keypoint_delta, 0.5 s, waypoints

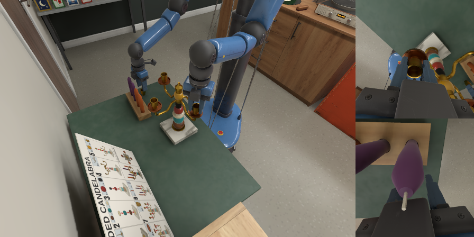R -203 717 835, 0 100 0, -65 0 76, 43. L 71 514 477, 0 100 0, -93 0 36, 29. Base. Camera 1519, 0 77 64, 100 0 0

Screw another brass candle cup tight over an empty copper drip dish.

R500500500 L500500500539501520460501479 B500500500
